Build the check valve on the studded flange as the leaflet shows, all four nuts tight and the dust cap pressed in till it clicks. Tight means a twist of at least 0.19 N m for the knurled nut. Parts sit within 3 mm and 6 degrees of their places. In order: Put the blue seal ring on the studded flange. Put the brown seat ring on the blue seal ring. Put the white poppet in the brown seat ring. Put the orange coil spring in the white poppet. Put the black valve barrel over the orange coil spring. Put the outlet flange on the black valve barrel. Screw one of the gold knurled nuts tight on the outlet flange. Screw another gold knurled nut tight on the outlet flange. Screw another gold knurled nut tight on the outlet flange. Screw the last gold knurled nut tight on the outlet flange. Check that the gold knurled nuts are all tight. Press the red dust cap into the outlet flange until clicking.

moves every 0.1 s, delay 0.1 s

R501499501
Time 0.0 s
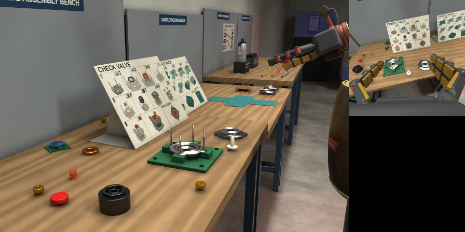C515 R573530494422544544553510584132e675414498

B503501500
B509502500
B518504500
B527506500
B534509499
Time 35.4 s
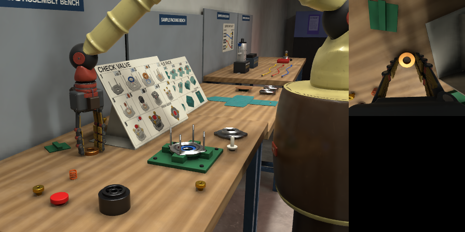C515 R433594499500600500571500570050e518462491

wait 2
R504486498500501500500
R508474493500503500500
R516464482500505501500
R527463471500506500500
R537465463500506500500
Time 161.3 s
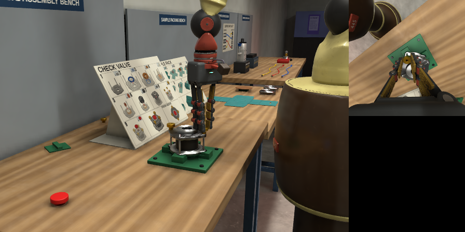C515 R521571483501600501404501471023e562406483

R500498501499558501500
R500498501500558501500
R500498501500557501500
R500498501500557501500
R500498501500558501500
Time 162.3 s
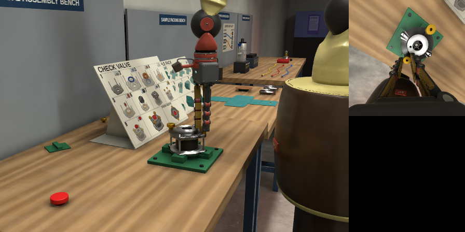C515 R521571483500600500480500598023e563406483

hold
R501498501500500500511
hold
hold
hold
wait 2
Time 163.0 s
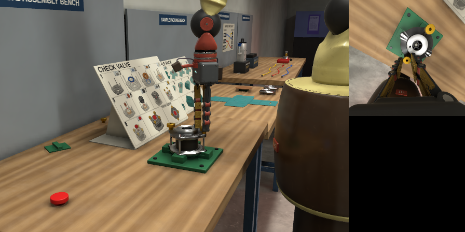C515 R521571483500600500480500598033e563406483

hold
hold
R501499501500487501500
R501499501500465501500
R501499501500449500500
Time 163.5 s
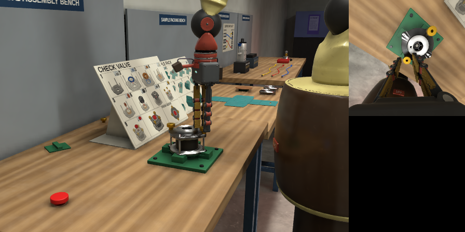C515 R521571483500600500450500586034e563406483

R501498501500443500500
R501499501500443500500
R501499501500443500500
R501499501500443500500
R501498501500442500500
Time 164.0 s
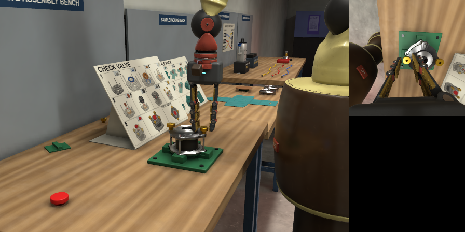C515 R521571483500600500400500501034e563406483

R501498501500442500500
R501498501500443500500
R501499501500443500500
R501499501500443500500
R502499501500443500500
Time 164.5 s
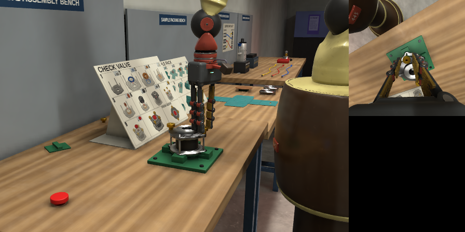C515 R521571483500600500440500420034e563406483

R502498501500443500500
R501498501500442500500
R501498501500442500500
R501499501500443500500
R501499501500443501500
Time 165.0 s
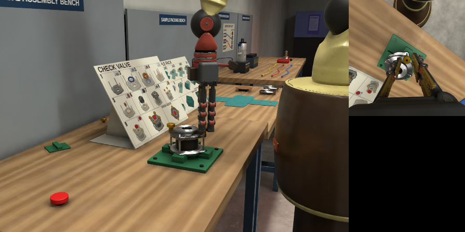C515 R521571483501600500539500408034e563406483

R501499501500443501500
R501498501500443500500
R501498501501443500500
R501499501501442500500
R501499500500442500500
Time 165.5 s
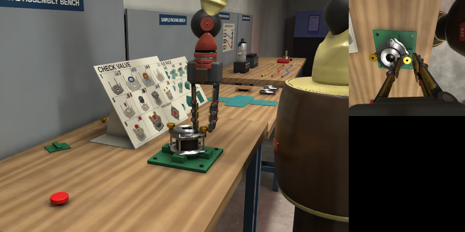C515 R521571483500600500599500488034e564406483

R501498501500443500500
R501498501500443500500
R502499501500443500500
R501499501500443500500
R501498501500443500500
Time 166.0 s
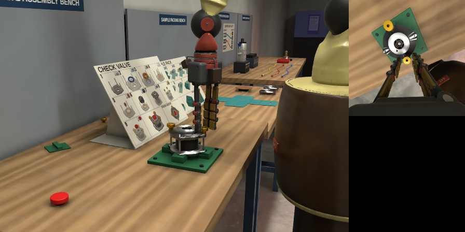C515 R521571483500600500552500585034e564406483

R501498501500455500466
R501499501500477500500
hold
hold
R501498500
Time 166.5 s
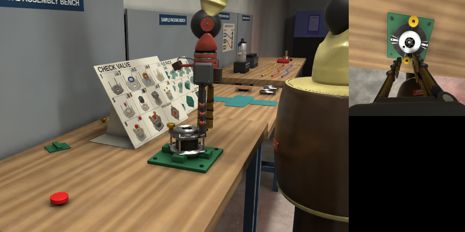C515 R521571483500600500524500597026e563406483

hold
hold
hold
R501498501500512500500
R501498501499534500500
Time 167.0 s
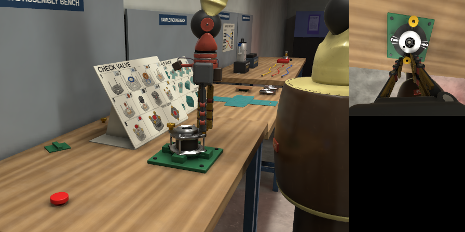C515 R521571483500600500530499595023e564406483

R501498501499551501500
R501498501500557501500
R501498501500557500500
R501498500499557500500
R501498500499558500500
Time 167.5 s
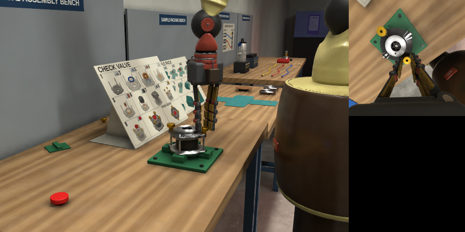C515 R521571484500600500598500518023e564406483

R501498500500558500500
R501498500500557500500
R501498500500557500500
R501498500499557501500
R501498500499557501500
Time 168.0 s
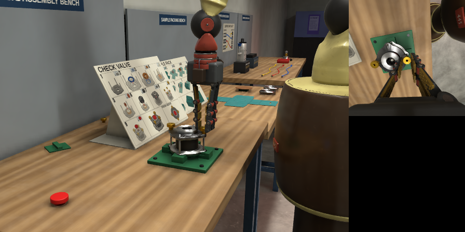C515 R521571483500600500573500431023e564406483

R501498501499558500500
R500498501500558500500
R500498501500557500500
R500498501500557501500
R500498501500557501500
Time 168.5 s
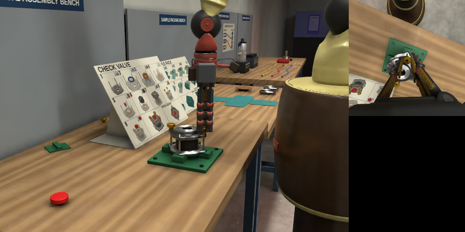C515 R521571483501600500477500403023e564406483

R500498501500557501500
R500498501499558501500
R500498501500558501500
R500498501500557501500
R500497501500557501500
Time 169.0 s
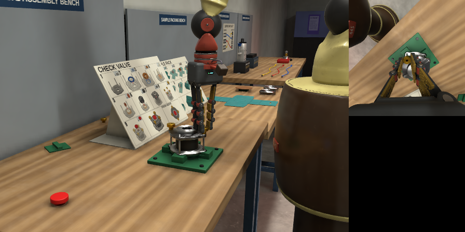C515 R521571483500600500402500480023e564407483

R500497501499557501500
R500497502500558501500
R500497502500558500500
R500497501500557500500
R500497501500557501500
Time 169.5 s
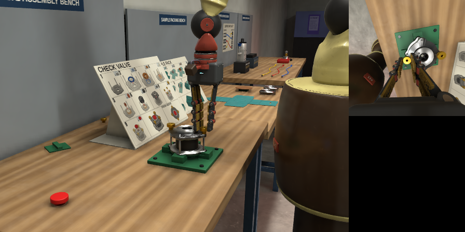C515 R521571483501600500434500575023e564407483

R500497501500557501500
R500497501500545501500
R501497501500523500500
hold
hold
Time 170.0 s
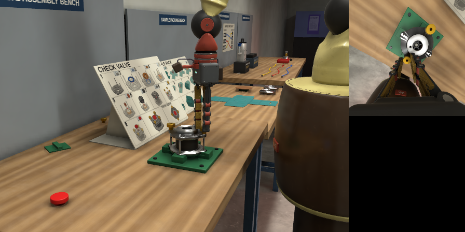C515 R521571483500600500479500598023e564407483

R501497501500500500511
hold
hold
hold
hold
hold
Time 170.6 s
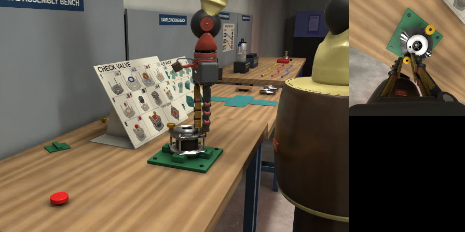C515 R521571483500600500479500598033e565406483

R501499501500496500500
R501499501500478500500
R501499501500458500500
R501499501500447500500
R501499501500445500500
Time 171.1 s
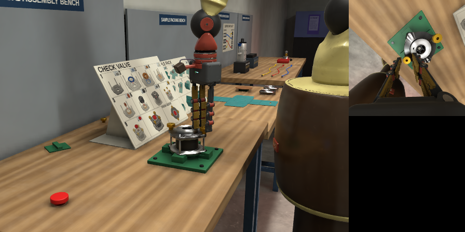C515 R521571483500600500427500568034e564407483

R502499501500445500500
R502499501500445500500
R501498501500445500500
R501498501500445500500
R501498501500445500500
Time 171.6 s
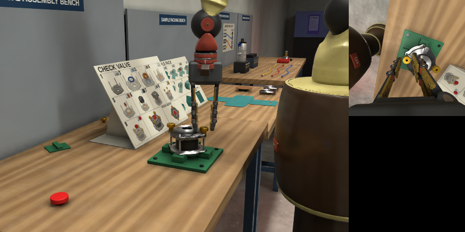C515 R521571483500600500403500476034e565406483

R501499501500445500500
R501499501500445500500
R501499501500445500500
R501498501500445500500
R501498501500445500500
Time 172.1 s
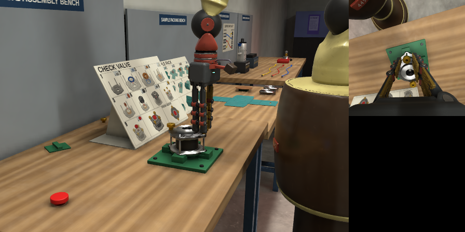C515 R521571483500600500468500405034e565406483

R501498501500445500500
R501499500500445500500
R501499500500445500500
R501499501500444500500
R501498501500445500500
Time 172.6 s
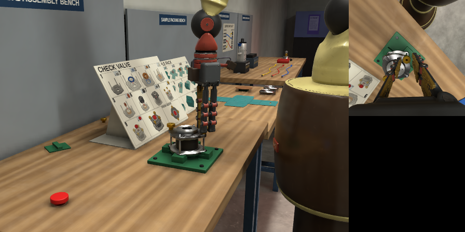C515 R521571483500600500563500422034e565407483

R501498501501445500500
R501499501501445500500
R501499501500445500500
R501499501500445500500
R501498501500445500500
